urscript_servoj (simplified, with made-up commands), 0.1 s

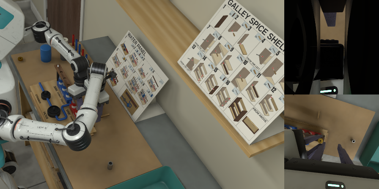R joints 112 47 -93 102 -73 100 -130, 441 -222 211, -1 -1 -100, 11 -99 1, 53. L joints 100 -5 -88 76 97 -79 7, 434 -161 158, 7 -24 -97, -97 -26 0, 37. Torso joints 366. Base. Camera -77 -1211 1452, 44 57 -69, 87 -48 15
right: servoj([1.9503, 0.8164, -1.6217, 1.7735, -1.2674, 1.7476, -2.2762])
right: rq_move(149)
left: servoj([1.7451, -0.0885, -1.5274, 1.3240, 1.7005, -1.3874, 0.1170])
left: rq_move(181)
set_torso([0.366])
set_base([0.000, 0.000, 0.0000])

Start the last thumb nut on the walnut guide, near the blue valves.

right: servoj([1.9384, 0.7922, -1.6113, 1.7841, -1.2655, 1.7329, -2.2747])
right: rq_move(147)
left: servoj([1.7457, -0.0896, -1.5277, 1.3228, 1.7012, -1.3867, 0.1168])
